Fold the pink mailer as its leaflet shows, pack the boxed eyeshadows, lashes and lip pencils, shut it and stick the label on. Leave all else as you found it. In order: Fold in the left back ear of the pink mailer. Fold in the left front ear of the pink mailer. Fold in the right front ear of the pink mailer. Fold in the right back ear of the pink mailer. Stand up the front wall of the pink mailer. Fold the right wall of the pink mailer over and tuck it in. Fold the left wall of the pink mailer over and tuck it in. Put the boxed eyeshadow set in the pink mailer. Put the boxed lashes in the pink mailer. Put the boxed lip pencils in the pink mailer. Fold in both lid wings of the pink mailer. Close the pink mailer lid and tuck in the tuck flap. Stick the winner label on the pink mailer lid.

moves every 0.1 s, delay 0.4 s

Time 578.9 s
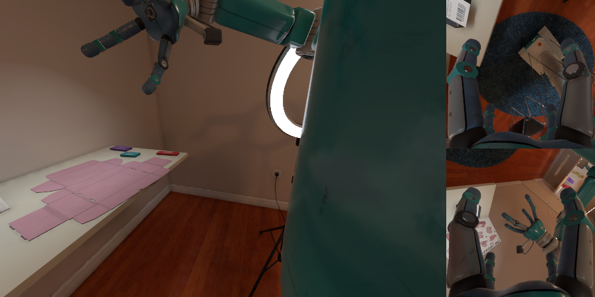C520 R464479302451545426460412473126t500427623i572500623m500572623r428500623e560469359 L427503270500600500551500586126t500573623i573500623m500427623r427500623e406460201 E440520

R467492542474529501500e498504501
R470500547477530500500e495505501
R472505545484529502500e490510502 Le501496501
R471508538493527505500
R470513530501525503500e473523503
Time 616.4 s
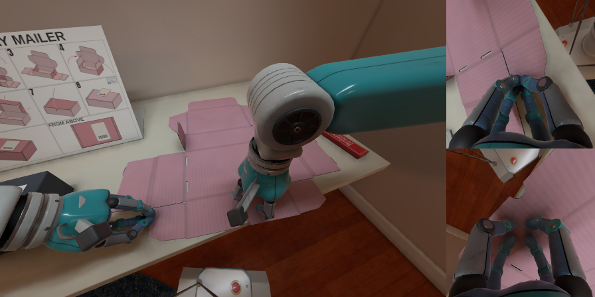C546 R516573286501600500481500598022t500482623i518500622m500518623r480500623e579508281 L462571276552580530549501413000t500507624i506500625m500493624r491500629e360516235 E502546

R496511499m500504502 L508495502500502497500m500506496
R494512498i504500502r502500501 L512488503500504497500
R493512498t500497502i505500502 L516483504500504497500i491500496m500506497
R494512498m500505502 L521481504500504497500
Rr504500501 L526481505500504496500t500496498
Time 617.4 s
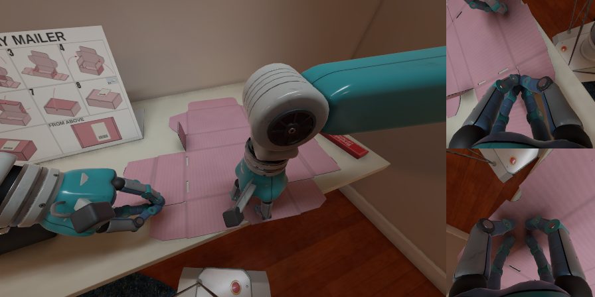C546 R514573286501600501481499598024t500481623i518500623m500519623r479500623e578508282 L469561278555579526543500410000t500507623i506500626m500493623r493500628e364516244 E502546

R504512499r506500500 L521513506500504500500
R503513499 L518518505500505500500
Rr503500500 L510521503500509499500t500497498i493500496r509500495
Ri502500502m500502501 L501524502500514499500
Rt500498501i501500501r501500500 L498522502500512500500t500497498
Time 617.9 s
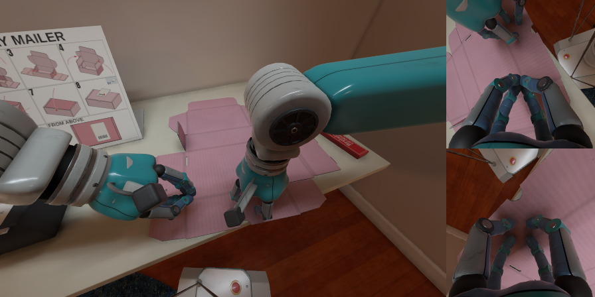C546 R515573286500600501481499598027t500480623i520500623m500520623r481500623e579508281 L484558280557579523537500407000t500507623i507500625m500493623r493500625e375523253 E502546

Ri500500501m500501501 L501519502
L504516502m500505497
Rt500499501i499500501r500500501 L503515501500500500500
Rm500500501 L501500501i494500496
Ri498500501r499500500 L497480501t500497498
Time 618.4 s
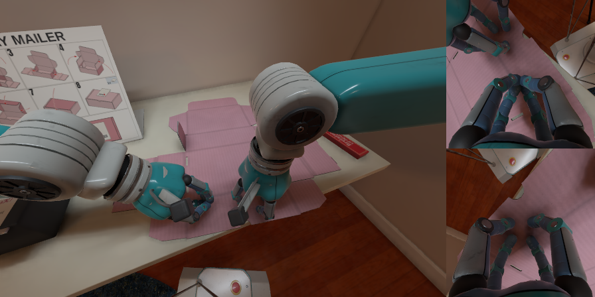C546 R515573286499600501480499598028t500480623i522500623m500521623r483500623e580508281 L490568281560579512520500402001t500507622i507500624m500493623r493500625e380523259 E502546

L493468501500499499500
Ri497500501m500499501r498500500 L488466499500498499500i494500497
L483468499500496500500t500498498m500505497
Rt500500501i496500501 L480471498500494500500r508500495
Ri496500500m500499501 L484480498r508500496
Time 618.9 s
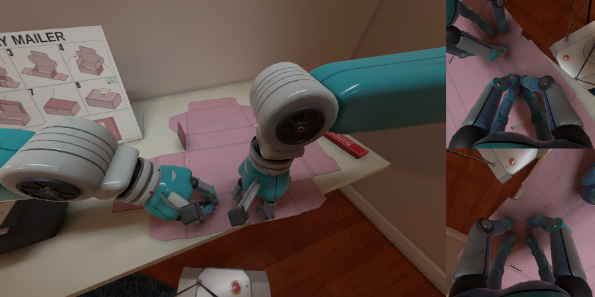C546 R515573286499600501480499598027t500480623i522500624m500521623r483500623e580508281 L492570282560579512519500402001t500507622i507500624m500493623r494500625e381523261 E502546

Ri495500500m500498500 L491494500499498500500m500504498
Lt500502501i501500500m500497501r502500499
L498503502i499500500m500500501
R501513499i495500499 Lt500505501i503500500m500497500r499500499
R502511501i494500499m500498500 L498502502499498504500t500512501i513500500m500489500r488500499
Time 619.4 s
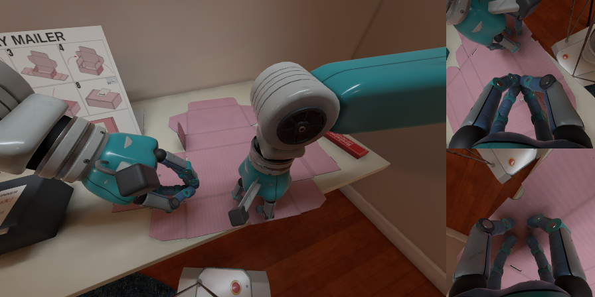C546 R515573286498600501480499598027t500480624i521500624m500520624r481500623e580508281 L484551280560579516525501403001t500507621i507500624m500493622r494500625e374516260 E502546

R504507504 L498501502497495510500t500511500r488500499
R505506505i494500499 L495500501496492513500t500507500i510500500m500491500r490500499
Ri500500499m500499500 L491501500496492512500m500496500
Rt500500499i503500500 L477505498499492503500t500499500i501500500m500499500
Rm500501500 L460510495503491492500m500501500
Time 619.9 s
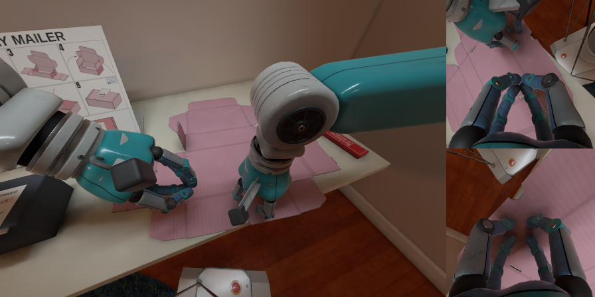C546 R515573286498600500480500598026t500480624i521500624m500520624r481500623e580508281 L484551281557581516527500404011t500513623i510500624m500489623r492500624e375516262 E502546

L452519493505491488500i499500499
Rm500503500 L456528493505493490500t500499500
Rt500500501m500503501r499500501 L463537494503495493500r501500500
Ri502500501m500503501r498500501 L469543495502497496500i499500500m500501500
Rt500500501m500503501 L479533496501498498500t500499500i499500500
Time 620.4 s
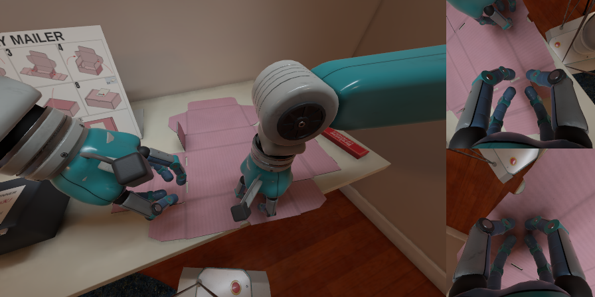C546 R516573287499600500481500598023t500480623i518500623m500517623r482500623e580507281 L475551279546586521541500409025t500519623i519500624m500481623r482500623e370515258 E502546

Ri502500501 L491516498
hold
Ri503500501r497500501
hold
Rm500503501 L498503500500500499500
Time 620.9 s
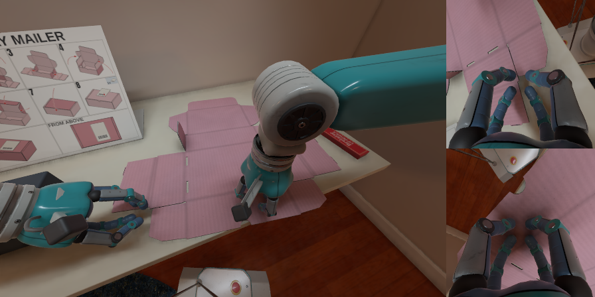C546 R517573287500600500481500598024t500481623i518500623m500518623r482500623e581507281 L458568276553579529548500412023t500518623i518500623m500482623r483500623e356509236 E502546

L498504500t500496500i495500500m500504500r505500500
L499508500
Rr497500501 L500510501i495500500m500504500r505500500
L501511501t500496501i495500500m500505500r505500500
L501511501t500496501i495500500m500505500r505500500
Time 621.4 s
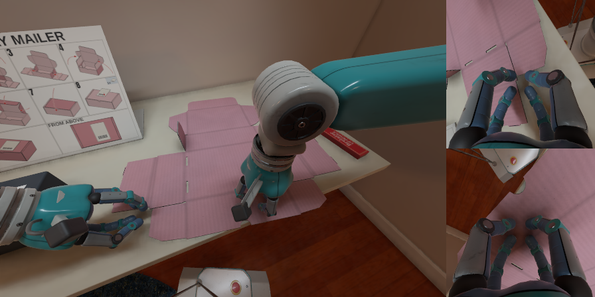C546 R517573287500600500481500598024t500481623i519500623m500519623r481500623e580507281 L458568276554579530548500412022t500518623i518500623m500482623r483500623e356510236 E502546

L501512501t500496500i495500500m500505500r505500500
Rr497500501 L500511501t500495500i494500500m500505500r506500500
Ri503500500 L500508500t500495500i494500500m500505500r506500500
Lt500495500i494500499m500505500r504500500
Ri503500501 L499505500t500494499i495500499m500507499
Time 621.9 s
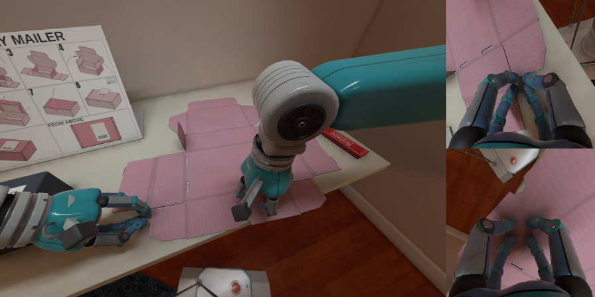C546 R517573287500600500481500598025t500481623i519500623m500519623r481500623e580507281 L459572276554579529548500412010t500512623i511500624m500488623r489500623e357512235 E502546

Rt500499500i500500501 L499505501t500494497i491500496m500508496r506500497
Ri499500500 Lt500487492i482500489m500518489r516500490
Lt500479486i471500478m500529479r527500480
Ri499500500r497500501 L499505501t500487492i480500488m500519488r518500489
Rm500502502r497500502 Lt500495497i491500496m500508496r507500497
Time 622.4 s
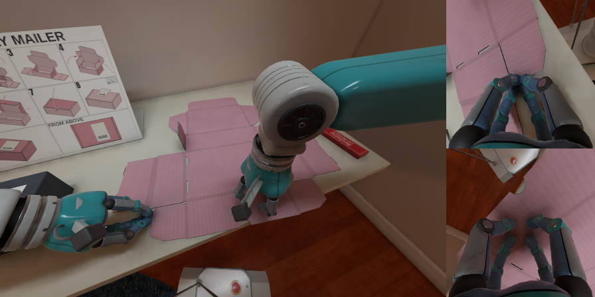C546 R517573287500600500481500598025t500481623i521500623m500519623r481500623e580507281 L460573277554579530548500412004t500508625i507500625m500491625r495500624e358514235 E502546

R499506500 L500504501i492500496m500506496r506500497
R498509499i498500501 L505505502t500496497i492500496
R497511498i498500500 L508505502r506500497
L508505502t500490494i482500489m500517490r515500490
Lt500481486i470500474m500530476r528500476
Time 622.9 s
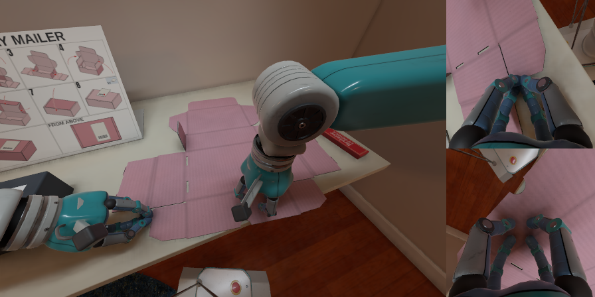C546 R517573287500600500481500598025t500481623i520500623m500519623r481500623e581507281 L460574277554579530548500412001t500507624i506500625m500493624r496500623e359514236 E502546

Lt500475479i462500461m500538463r536500463
Rm500503501 Lm500536464r535500464
Ri500500501 L504504503t500479484i467500470m500532472r532500471
Rr499500501 L503502503t500482488i471500476m500527478r528500477
L503499502t500486491i476500482m500522484r523500483
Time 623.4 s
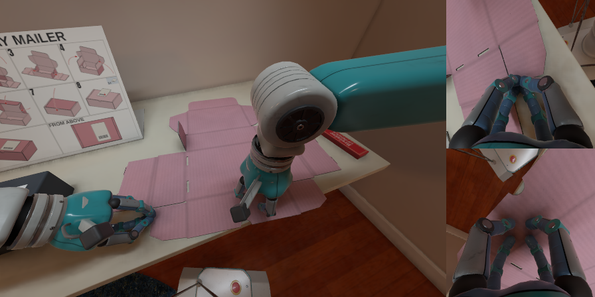C546 R516573288500600501481499598025t500481623i519500623m500519623r479500623e580508281 L461574277553579529548500412000t500506622i505500624m500493623r495500623e360515237 E502546

Ri501500500 L503496502t500490495i482500488m500517490r518500489
Rt500500501r500500502 L504493502t500493497i488500493m500511494r512500494
L504492502t500494498i489500494m500510495r511500495
Ri502500501r501500502 L505493502t500493497r512500494
Ri501500500m500503501r501500501 L504497502
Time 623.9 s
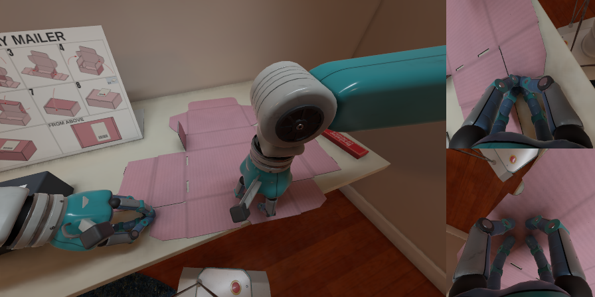C546 R516573287500600501481499598025t500481623i518500623m500519623r479500623e580508281 L461573277553580529548500412000t500506622i505500624m500494623r495500623e360515237 E502546

Lt500492497r514500493
Rm500503501
Rr502500501 Lt500492496
L504500502t500493496i489500494m500510495r513500493
R497511498 L506495503501502498500t500495497i492500496m500507497r511500495
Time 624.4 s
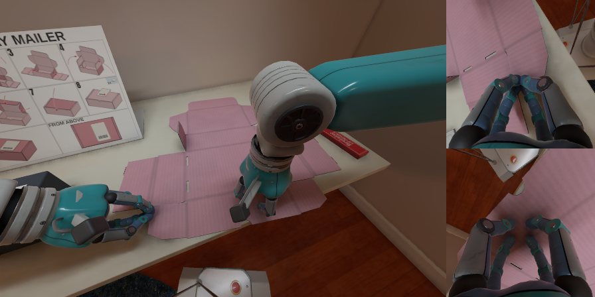C546 R516573287501600501481499598025t500481623i519500623m500519623r479500624e580508281 L462569277553580529548500412000t500507623i506500624m500493624r492500625e360514237 E502546

Rt500499500 L510489504501504498500
Rr503500500 L515484504500504498500t500496497
L521482505500504498500m500506496
Rr503500500 L524485507500504498500r512500494
L521489506500503499500i492500495
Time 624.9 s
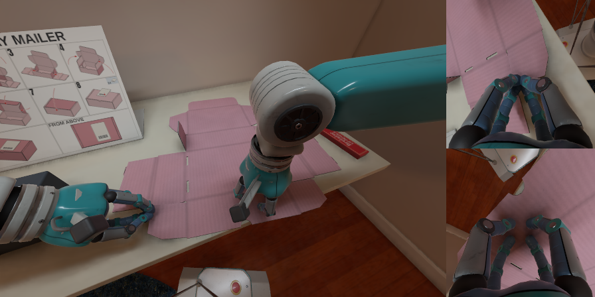C546 R516573287501600501481500598025t500481623i519500623m500519623r479500624e580508281 L462568277553580529547500412000t500506624i506500625m500493624r491500626e360514238 E502546

Rr504500501 L522493505500503499500
Ri500500501 L523498505500503500500m500506497
R499511499t500499501r504500500 L523505506500503500500i493500496
R500511499 L522511506500503499500t500497498
R501511499r504500500 L520516505500504499500
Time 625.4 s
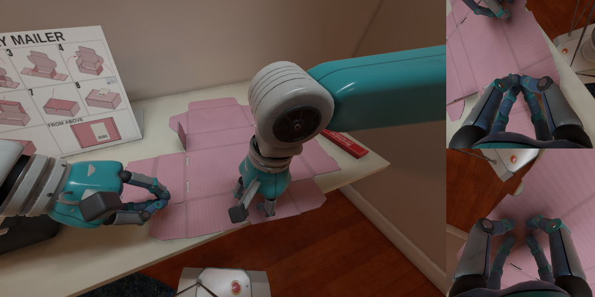C546 R516573287501600501481499598025t500481623i519500623m500519623r479500623e579508281 L471559279556579525541500409000t500507623i507500625m500493623r493500625e365516248 E502546

L516519505500507500500r509500495
R500511499r504500500 L510522504500512500500
Ri499500500r504500500 L505523503500514500500t500497498
Rm500502501 L503521502500509500500
L503517502
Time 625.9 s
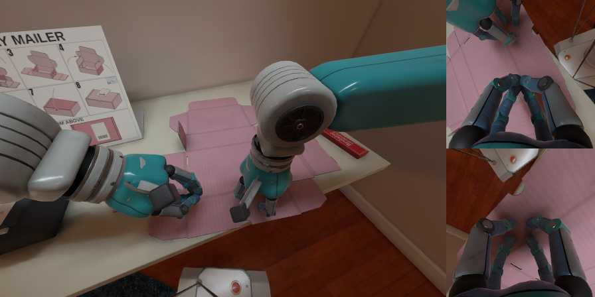C546 R516573287500600501481499598025t500481623i520500623m500520623r480500623e580508281 L486561282558579521535500406001t500507623i507500624m500493623r493500625e377523256 E502546

Ri498500500 L503516502i494500496
L502510501m500505497
L500490500
Rm500501501 L496473500t500497498i494500497
L490465500500498499500
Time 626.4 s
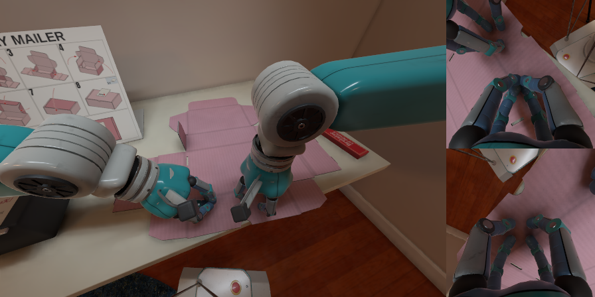C546 R516573287500600501481499598025t500481623i520500623m500520623r481500623e580508281 L491570282560579512519500402001t500507622i507500624m500493623r493500625e381522261 E502546

Rt500498501i497500500 L486466499500497499500
L481469498500495500500
L480474498500495500500
L487487499t500498498
hold
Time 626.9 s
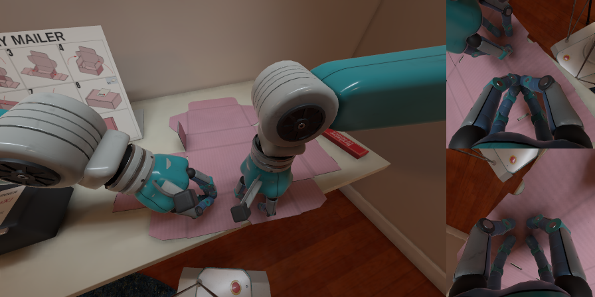C546 R516573287500600501481499598025t500481623i520500623m500520623r481500623e580508281 L491562282560579512520500402001t500507622i507500624m500492623r493500625e380520263 E502546

Rt500498500 L498503502r508500496
Rr502500499
hold
L497503501500499499500t500506501i503500500m500497500r499500499
Rm500501501 L491504500500497499500t500514501i515500500m500487500r487500499
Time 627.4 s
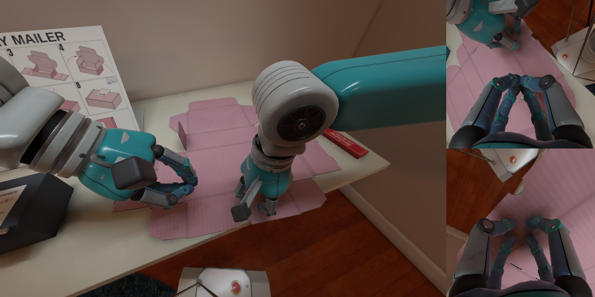C546 R516573287500600501481499598025t500481623i519500623m500520623r482500623e580508281 L484551281559579516525500403002t500507622i507500624m500492623r493500625e373515262 E502546

Ri499500500r498500501 L482506497500495498500t500520501i522500500m500480500r480500499
Rt500499501 L477508496501494497500t500515500i518500500m500483500r482500499
L475508496501493497500t500508500m500490500
Rr497500501 L475508497501493497500t500502500i504500500r495500500
L475508497501493497500t500499500i501500500
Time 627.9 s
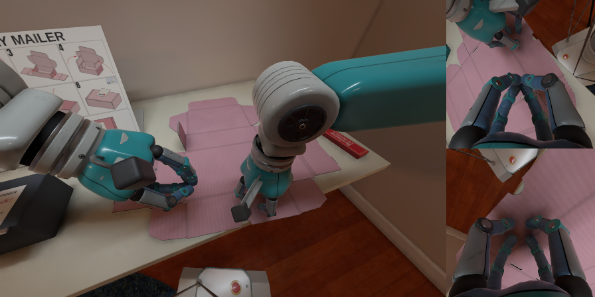C546 R516573287499600501481499598026t500480623i519500623m500519623r483500622e580508281 L483551281559579517527500404010t500513622i510500624m500490623r492500624e372515261 E502546

Rt500500501 L477510497501494497500
Rr496500501 L479511497501495497500t500499500i499500500m500501500
Ri500500501 L481513498501497497500r501500500
Ri501500500r496500501 L483515499501499497500t500499501
L485517499502499496500
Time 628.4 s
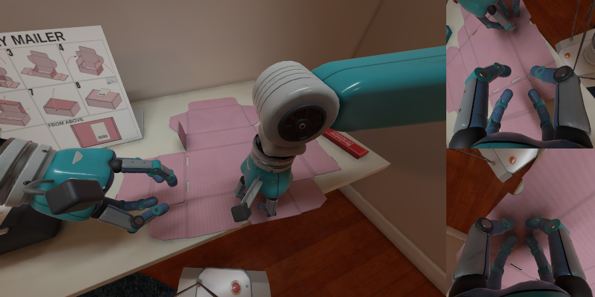C546 R516573287499600501481499598026t500480623i519500623m500519623r483500623e580508281 L472553279561575525538500408040t500527623i527500624m500474623r474500623e362512247 E502546

L486517498502499496500i499500499e512521494
Rm500500501 L485517498502499496500e513523491
Rt500500501r497500501 L485516499502499496500e513523491
L491516500e516526496
L499516500500500499500e522531502
